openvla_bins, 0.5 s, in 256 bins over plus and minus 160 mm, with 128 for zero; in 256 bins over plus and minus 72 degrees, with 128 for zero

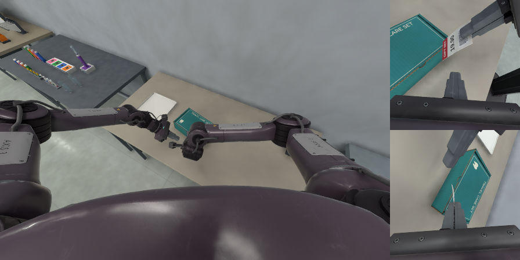R -14 48 698, -2 -14 99, -3 -99 -14, 0. L -102 47 734, 70 46 54, -6 80 -60, 0. Base. Camera 791, 0 -52 -85

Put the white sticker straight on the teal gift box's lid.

128 128 128 128 128 128 1 128 128 128 128 128 128 0 187 230 100
